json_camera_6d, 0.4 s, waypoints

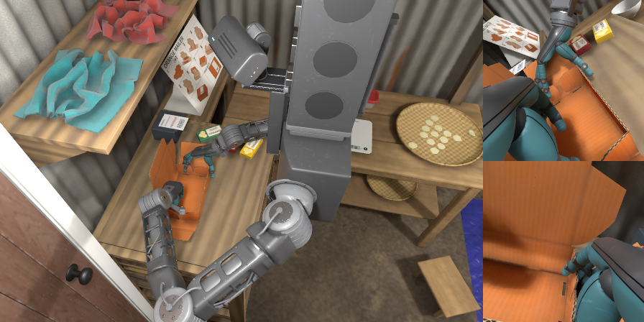R -178 42 1427, -21 82 53, -95 -31 10, 96, tips 15 -18 119, 22 99 126, 2 104 125, -12 98 121. L -226 148 1273, 3 55 84, -15 83 -54, 22, tips 15 -21 124, 15 -73 125, 7 -44 75, -10 -41 66. Base. Camera 1216, -2 -60 -80
{"right": {"position": [-0.178, 0.042, 1.427], "rotation": [-0.240, 0.477, -0.845, -0.947, -0.306, 0.095], "gripper": 0.096, "thumb": [0.015, -0.018, 0.119], "index": [0.022, 0.099, 0.126], "middle": [0.002, 0.104, 0.125], "ring": [-0.012, 0.098, 0.121]}, "left": {"position": [-0.226, 0.148, 1.273], "rotation": [0.988, 0.115, -0.105, -0.153, 0.830, -0.536], "gripper": 0.022, "thumb": [0.015, -0.021, 0.124], "index": [0.015, -0.073, 0.125], "middle": [0.007, -0.044, 0.075], "ring": [-0.010, -0.041, 0.066]}, "base": [0.000, 0.000, 0.000]}

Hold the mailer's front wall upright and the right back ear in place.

{"right": {"position": [-0.177, 0.046, 1.430], "rotation": [-0.238, 0.475, -0.847, -0.950, -0.296, 0.102], "gripper": 0.096, "thumb": [0.015, -0.018, 0.118], "index": [0.021, 0.100, 0.126], "middle": [0.004, 0.100, 0.126], "ring": [-0.013, 0.098, 0.121]}, "left": {"position": [-0.236, 0.199, 1.224], "rotation": [0.988, 0.115, -0.103, -0.149, 0.893, -0.425], "gripper": 0.022, "thumb": [0.015, -0.021, 0.124], "index": [0.015, -0.073, 0.125], "middle": [0.007, -0.044, 0.075], "ring": [-0.010, -0.040, 0.067]}, "base": [0.000, 0.000, 0.000]}
